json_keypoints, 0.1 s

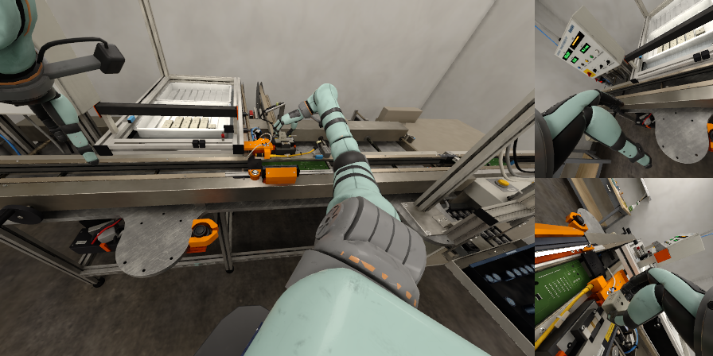R 422 -633 213, 29 -2 -96, 60 78 17, 27, tips 13 17 104, 17 57 106, 3 57 105. L 461 -84 408, 0 0 -100, -100 0 0, 81, tips 13 10 103, 18 -89 104, 3 -90 105. Camera 98 -71 586, 39 -60 -70, -79 -61 8
{"right": {"points": [387.4, -631.1, 327.6, 407.5, -651.5, 208.7, 435.7, -615.1, 216.5], "thumb": [13.2, 17.5, 104.2], "index": [17.2, 56.9, 105.5], "middle": [3.1, 56.7, 105.0]}, "left": {"points": [461.1, -84.7, 527.5, 410.5, -84.5, 407.7, 511.1, -84.4, 407.4], "thumb": [12.7, 10.3, 103.3], "index": [17.8, -89.0, 104.3], "middle": [3.4, -89.5, 105.3]}}

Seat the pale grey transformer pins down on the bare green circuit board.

{"right": {"points": [370.7, -593.8, 326.5, 394.1, -606.7, 208.5, 413.9, -582.3, 214.1], "thumb": [14.8, 36.5, 99.2], "index": [16.9, 44.4, 102.1], "middle": [3.4, 50.6, 103.3]}, "left": {"points": [460.3, -84.2, 527.7, 409.9, -84.2, 407.7, 510.5, -84.1, 407.7]}}
